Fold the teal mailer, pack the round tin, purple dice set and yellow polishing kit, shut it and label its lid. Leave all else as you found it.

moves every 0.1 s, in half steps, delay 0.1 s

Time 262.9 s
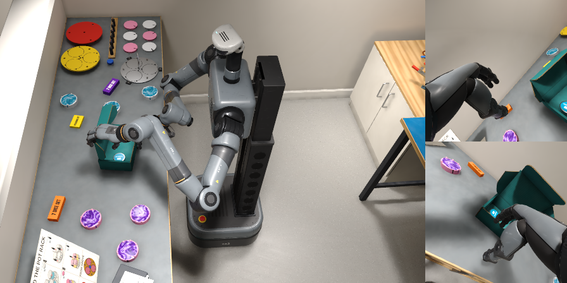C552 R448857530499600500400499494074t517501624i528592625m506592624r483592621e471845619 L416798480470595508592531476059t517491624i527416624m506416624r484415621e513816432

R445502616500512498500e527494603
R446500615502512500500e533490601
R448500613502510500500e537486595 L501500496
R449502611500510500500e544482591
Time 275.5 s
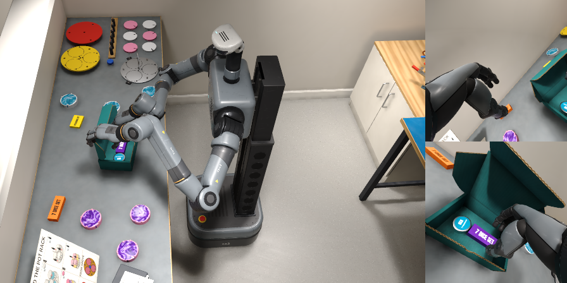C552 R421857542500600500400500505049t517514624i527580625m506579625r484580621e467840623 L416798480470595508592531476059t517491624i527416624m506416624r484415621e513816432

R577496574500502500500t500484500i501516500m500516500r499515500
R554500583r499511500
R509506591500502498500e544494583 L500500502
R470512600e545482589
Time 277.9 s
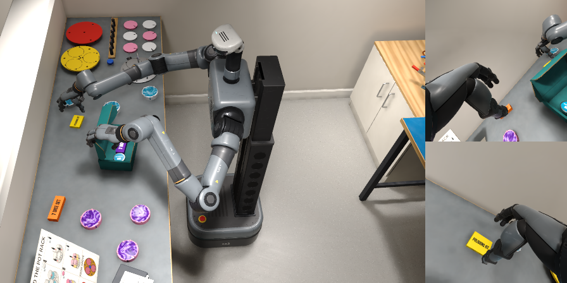C552 R351859577501600500401501511084t517497624i528597625m506597625r483597621e455819619 L416798480470595508592531476059t517491624i527416624m506416624r484415621e513816432

L500500502
hold
R499500494 L500500498
hold
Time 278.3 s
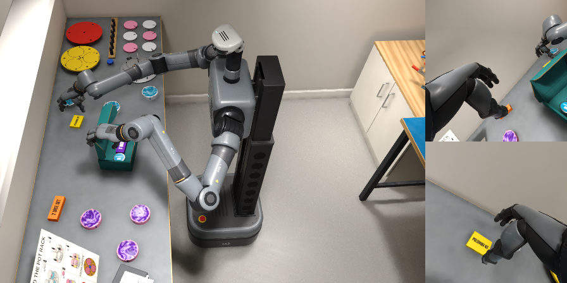C552 R352859577500600500401500511084t517497624i528597625m506597625r483597621e455819619 L416798480470595508592531476059t517491624i527416624m506416624r484415621e513816432

hold
hold
hold
R502532500t500502500i500498500m500497500r500498500
R502562500t500504500i500496500m500495500r500496500
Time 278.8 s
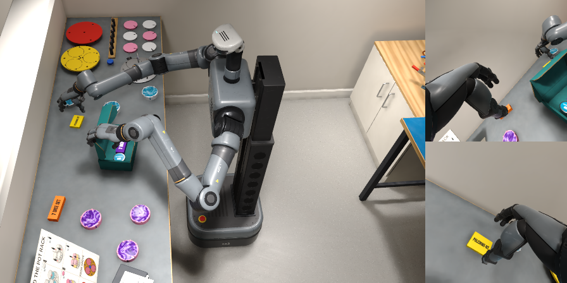C552 R352859576500600500401500511084t517497624i528597625m506597625r483597621e455819619 L416798480470595508592531476059t517491624i527416624m506416624r484415621e513816432

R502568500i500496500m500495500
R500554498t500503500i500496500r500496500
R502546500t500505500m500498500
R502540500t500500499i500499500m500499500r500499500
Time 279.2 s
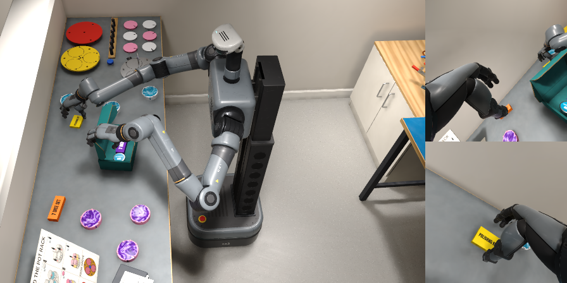C552 R352873576500600500401500511074t517501624i528592625m506591625r483592621e457825616 L416798480470595508592531476059t517491624i527416624m506416624r484415621e513816432

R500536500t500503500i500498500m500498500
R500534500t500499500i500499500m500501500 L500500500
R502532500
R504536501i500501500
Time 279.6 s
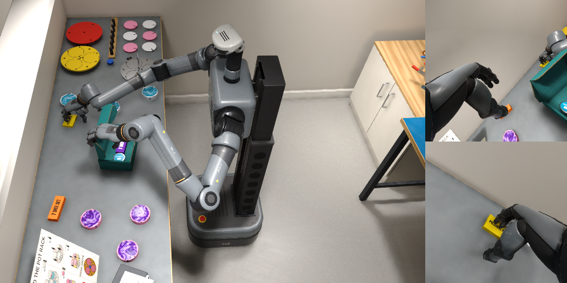C552 R352878576499600500401499511070t517504624i528590625m506589624r483592621e457826615 L417798480470595508592531476059t517491624i527416624m506416624r484415621e513816432

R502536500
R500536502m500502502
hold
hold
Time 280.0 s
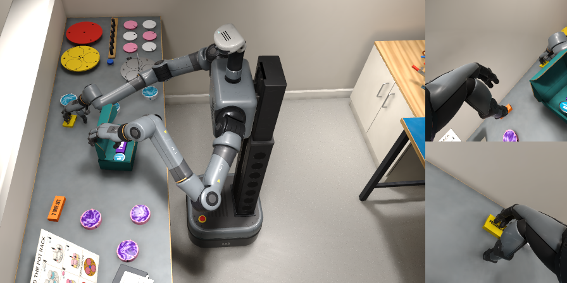C552 R352878576496600500401496511071t517503624i528591625m506590623r483592621e458827615 L418797480469595508592532476059t517491624i527416624m506416624r484415621e513816432

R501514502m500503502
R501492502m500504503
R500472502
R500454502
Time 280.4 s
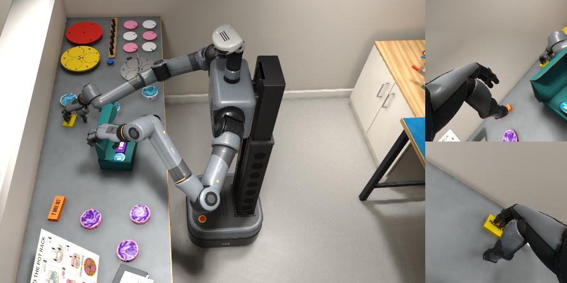C552 R352877576499600500401499511073t517502624i528591625m506592626r483592621e458827616 L416798480470595508592531476059t517491624i527416624m506416624r484415621e513817432

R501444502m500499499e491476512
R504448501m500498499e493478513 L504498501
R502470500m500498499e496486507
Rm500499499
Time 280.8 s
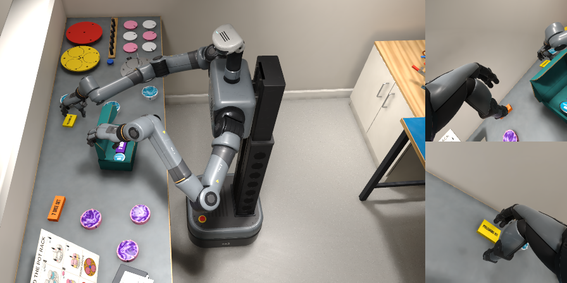C552 R352866576500600500401500511073t517502624i528591625m506592625r483592621e456823618 L417798480470595508592531476059t517491624i527416624m506416624r484415621e513816432

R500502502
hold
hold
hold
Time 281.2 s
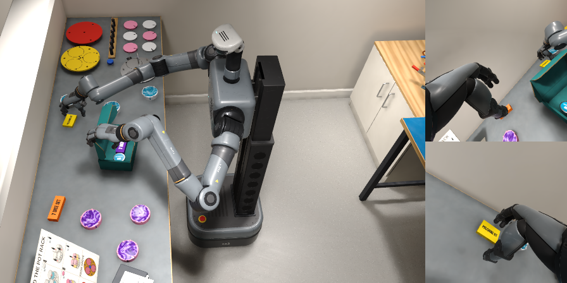C552 R352866577500600500401500511072t517502624i528591625m506591624r483592621e456822619 L416798480470595508592531476059t517491624i527416624m506416624r484415621e513816432

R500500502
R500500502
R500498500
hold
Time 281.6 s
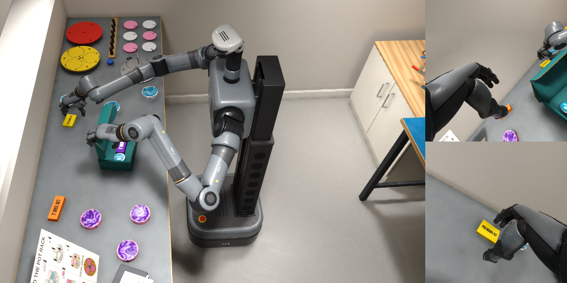C552 R352866577500600500401500511072t517502624i528591625m506591624r483592621e456822619 L416798480470595508592531476059t517491624i527416624m506416624r484415621e513816432

hold
hold
R537486519499490506500e526536554
R573468540499480512500e553556605
R591456557498474516500
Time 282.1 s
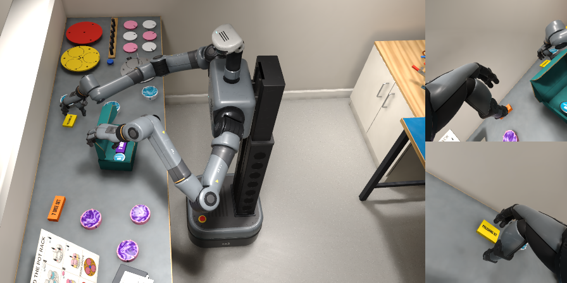C552 R355865577499600500400499508072t517502624i528591625m506591624r483592621e458825623 L416798480470595508592531476059t517491624i527416624m506416624r484415621e513816432

R597452558496472518500
R598456556496472516500
R598456552498470516500
R597456550498470516500
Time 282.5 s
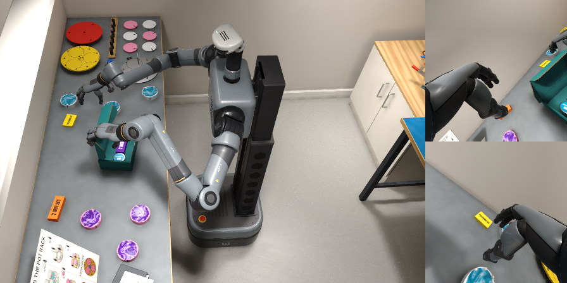C552 R375856590486599496402486488072t517502624i528591625m506591624r483592621e475832649 L416798481470595508592531475059t517491624i527416624m506416624r484415621e513816432

R598456552497470514500e600466596
R600456555497472514500e610448592 L502498500
R598458552496472516500e619442580
R570470533500478510500
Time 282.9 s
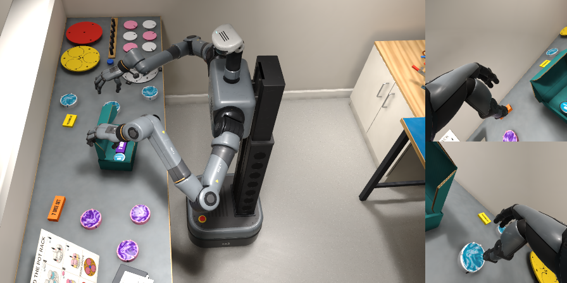C552 R395846601475596490409474468072t517502624i528591625m506591624r483592621e497826670 L416798480470595508592531476059t517491624i527416624m506416624r484415621e513816432

R530486511
R502498500500498500500
hold
hold
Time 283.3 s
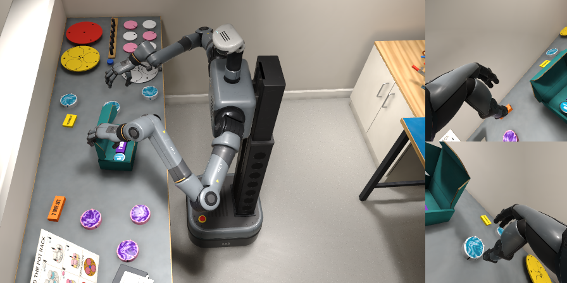C552 R404842605471595487414469460072t517502624i528591625m506591624r483592621e508821676 L417798480470595508592531476059t517491624i527416624m506416624r484415621e513816432

B500500507
B500500522
R500498498 B500500540
R499500494 L501502494 B500500548
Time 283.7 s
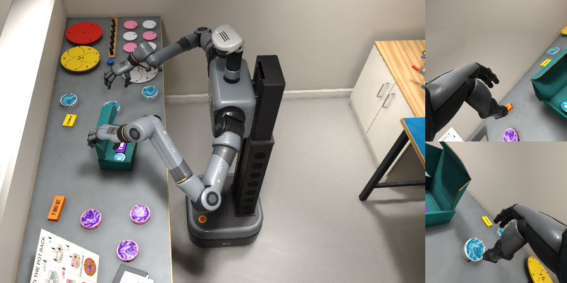C552 R402843600472595486416469457072t517502624i528591625m506591624r483592621e501821674 L420798476470595506593531479059t517491624i527416624m506416624r484415621e520816430

B500500542
B500500524
R501500504
R500500508 L496498507
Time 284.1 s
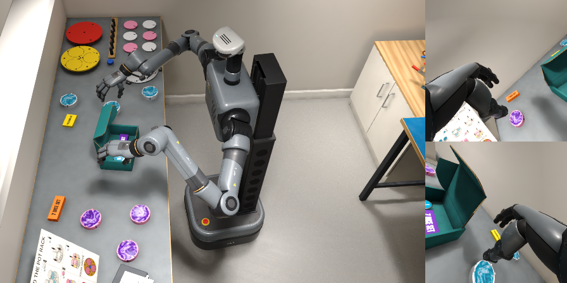C552 R399842582474595484421469448072t517502624i528591625m506591624r483592621e491821669 L429798460469595504594531489059t517491624i527416624m506416624r484415621e531817428

hold
L500500500
hold
hold
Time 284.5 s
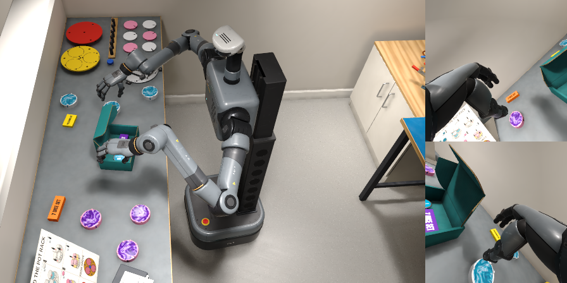C552 R399843585474595483420469448072t517502624i528591625m506591624r483592621e492820670 L428798463469595503594531488059t517491624i527416624m506416624r484415621e530816428

hold
hold
hold
R492502498500502498500t500499500i500501500m500501500r500501500
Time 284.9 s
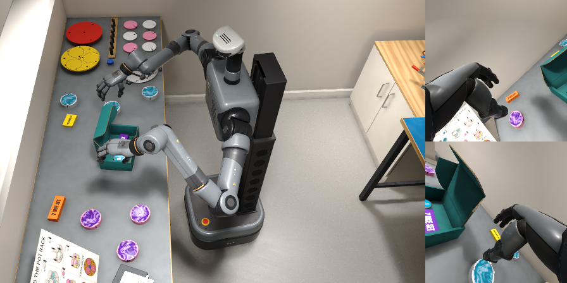C552 R399842585474595483420469448072t517502624i528591625m506591624r483592621e492820670 L428798463469595503594531488059t517491624i527416624m506416624r484415621e530816428

R456512494502516492500t500494500i501506500m500506500r500505500
R416524490503530486500
R396528487504534484500
R393530485504536484500
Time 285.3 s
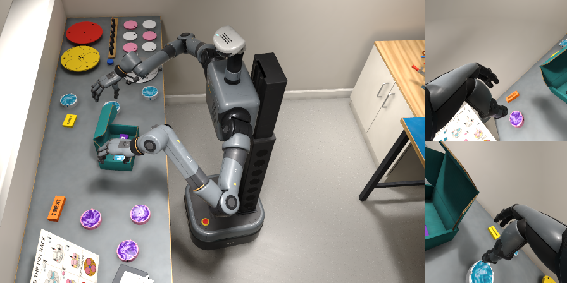C552 R387846583479597488412476460083t517497624i528597625m506596624r483596621e478825660 L429798462469595503594531489059t517491624i527416624m506416624r484415621e530816428

R395530485504536484500
R398528486504536484500
R398528486506536485500
R396530487506536485500
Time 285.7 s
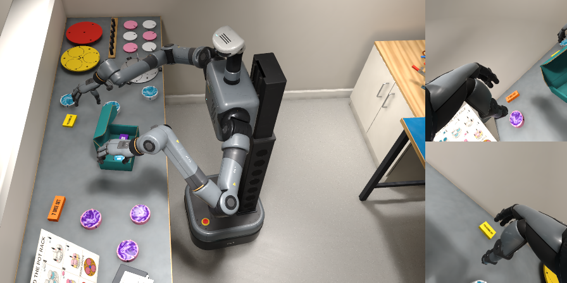C552 R365852580489599495402489485084t517496624i528597625m506597624r483596621e461827640 L428798462469595503594531489059t517491624i527416624m506416624r484415621e530816428

R400530486503534486500
R408528488503532488500e442458391
R438518493504524493500
R473504500
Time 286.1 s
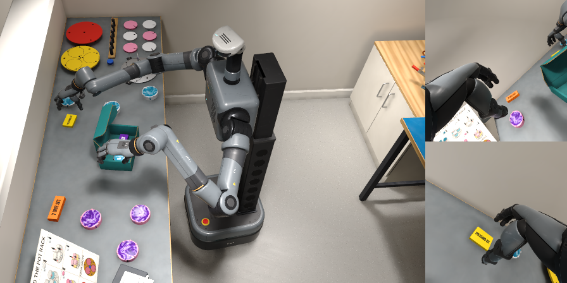C552 R346858578499600499400499506084t517496624i528597625m506597624r483596621e450822622 L428798462469595503594531489059t517491624i527416624m506416624r484415621e530816428

L501498502
R501498504 L501498504
R500500502500500500500
hold
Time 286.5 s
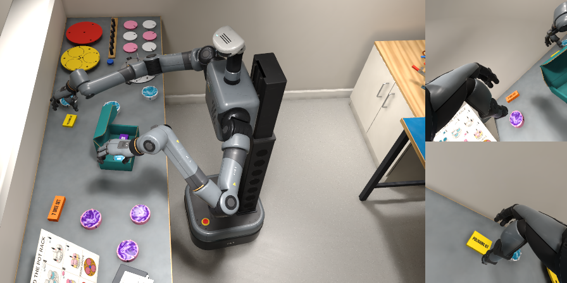C552 R343859578500600500401500511084t517496624i528597625m506597624r483596621e448819617 L428798462469595503594531489059t517491624i527416624m506416624r484415621e530816428

R501508496t500503500i500497500m500496500r500498500 L500500498
R500534498t500504500i500495500m500495500r500496500
R502560500t500504500m500495500
R500564502t500499500i500501500m500499500r500497500 L500500500
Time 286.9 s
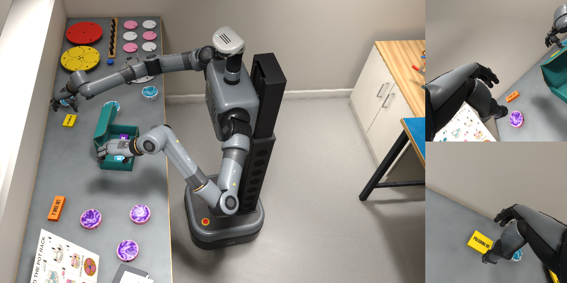C552 R343862578500600500401500511079t517499624i528594625m506594624r483595621e449820616 L428798462469595504594531489059t517491624i527416624m506416624r484415621e530816428

R500554502t500506500i500497500m500498500
R500546500t500502500i500498500m500499500
R500540500t500504500i500497500m500498500
R500534500t500511500i500493500m500496500
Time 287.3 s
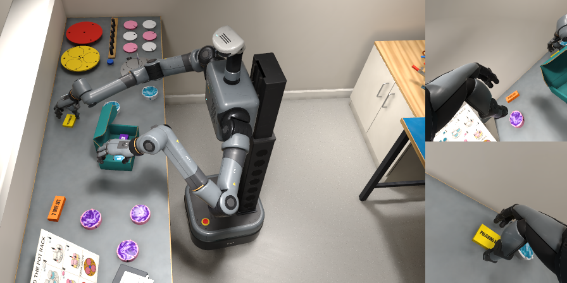C552 R343874578500600500401500511072t517503624i528591625m506591624r483592621e450825614 L428798462469595504594531489059t517491624i527416624m506416624r484415621e530817428

R502532500t500499500i500499500m500501500
R500528500i500502500m500502500
R500520500m500502500
R502512500
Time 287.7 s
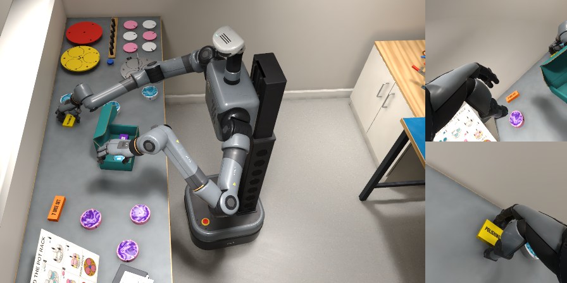C552 R343881578500600500401500511068t517505624i527589625m506590624r483592621e451827612 L428798462469595503594531489059t517491624i527416624m506416624r484415621e530817428

hold
Rm500502501
Rt500498499
R502510500t500501500i500497500m500497501r500497500
R502506500t500504500i500496500m500495501r500496500
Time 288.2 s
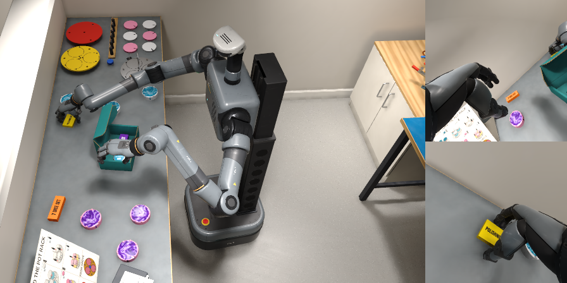C552 R343881578499600500401499511071t517503624i528591625m506590624r483592621e451827612 L429798462469595504594531489059t517491624i527416624m506416624r484415621e530817428

R500500500t500505500i500496500m500495500r500496500
R500498500i500496500m500495500r500496500
R502494500t500504500i500496500m500495500r500496500
Rt500504500i500495500m500495500r500496500
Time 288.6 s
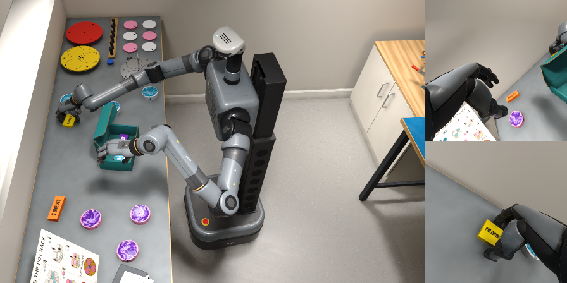C552 R343881578500600500401500511063t517507624i527586625m506586624r484587621e451827612 L428798462469595504594531489059t517491624i527416624m506416624r484415621e530817428

Rt500504500i500495500m500495500r500495500
Rt500504500i500495500m500495500r500495500
Rt500504500i500495500m500495500r500495500
Rt500504500i500495500m500495500r500495500
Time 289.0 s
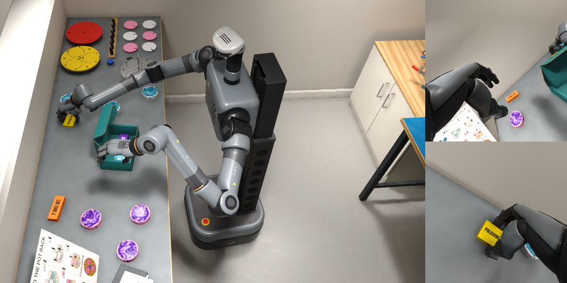C552 R343880578500600500401500511052t517512624i527580625m506580625r484581621e451827612 L428798462469595504594531489059t517491624i527416624m506416624r484415621e530816428

Rt500504500i500495500m500495500r500495500
Rt500501500i500499500m500499500r501494500
Rt500506499i500498499
Rt500511499i500496499m500499499r500498499
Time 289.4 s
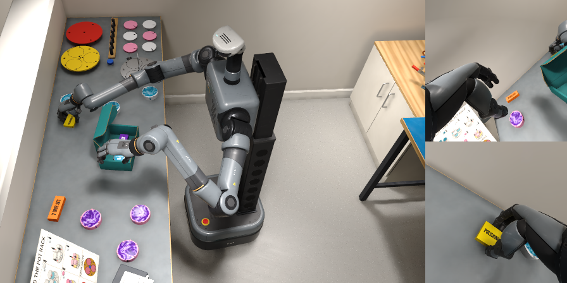C552 R343880578500600500401500511048t517512624i526577625m506576625r485575621e451827612 L428798462469595503594531489059t517491624i527416624m506416624r484415621e530816428

Rt500513498i500495499m500497499r500498499
R500492500t500513498i499493499m500496499
R500462500r500498500
R500430500t500512499e491474520
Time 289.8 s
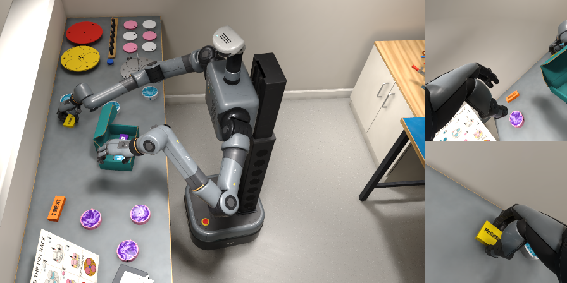C552 R343880578500600500401500511045t517515623i526576624m506576624r485575621e451827612 L428798462469595504594531489059t517491624i527416624m506416624r484415621e530817428

R500402502
R502400500
R502438500
R500480500
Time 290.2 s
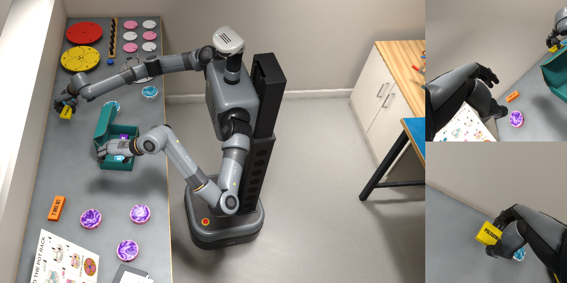C552 R343861578500600500401500511045t517515623i526576624m506576624r485576621e449820617 L428798462469595503594531489059t517491624i527416624m506416624r484415621e530816428

hold
hold
hold
R506494499500498502500
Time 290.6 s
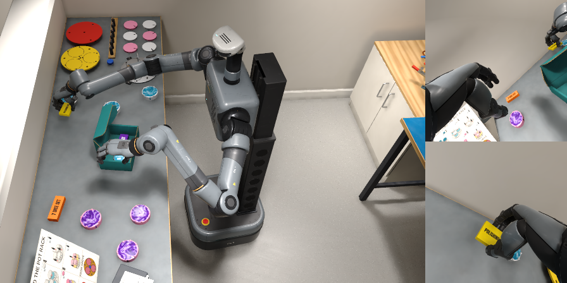C552 R343859578500600500401500511045t517515623i526576624m506576624r485576621e448820617 L428798462469595504594531489059t517491624i527416624m506416624r484415621e530816428

R536460505499488506500e520524546
R567424512498476510500
R584404518497472514500
R590400518497470514500 L503496505
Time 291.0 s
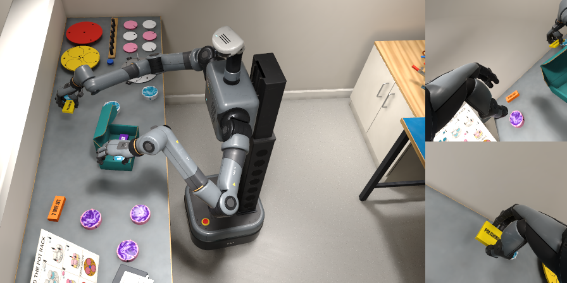C552 R350851578496600499400496502045t517515624i526576624m506576624r485576621e452823626 L428798462469595504594531489059t517491624i527416624m506416624r484415621e530817428

R589402513497470514500
R586406508497470512500 L500502498
R586406508497468512500
R586404510497468512500 L500500498
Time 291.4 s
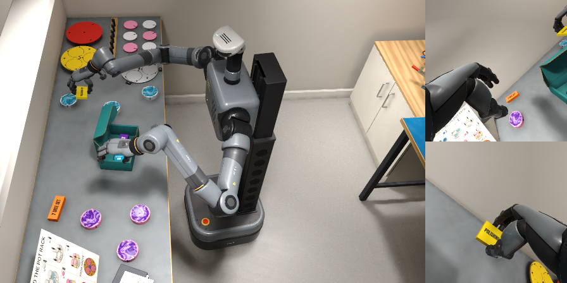C552 R369830581485599495403485481045t517515624i526576624m506576624r485576621e461823644 L428798463469595504594531489059t517491624i527416624m506416624r484415621e530816428

R587404513497470512500
R587406513497470512500
R585406512497468512500
R580412511497470512500
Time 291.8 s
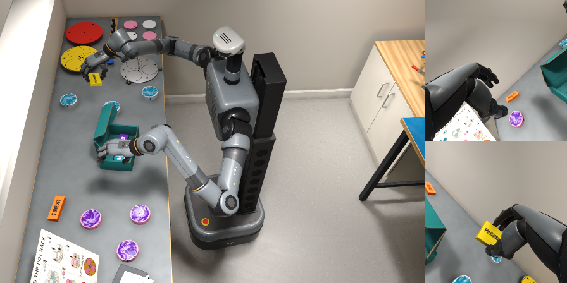C552 R387810583477597488412475460045t517515624i526576624m506576624r485576621e470819655 L428798462469595504594531489059t517491624i527416624m506416624r484415621e530817428

R550444506498482508500
R518480502
Rt502512499
hold
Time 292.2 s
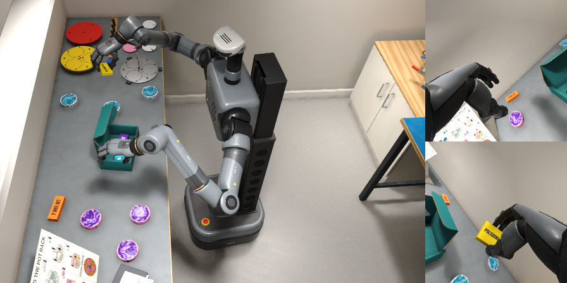C552 R398797584473595484420469449045t517515624i526576624m506576624r485576621e473817659 L429798462469595504594531489059t517491624i527416624m506416624r484415621e530817428

hold
hold
B499500495
B495500482
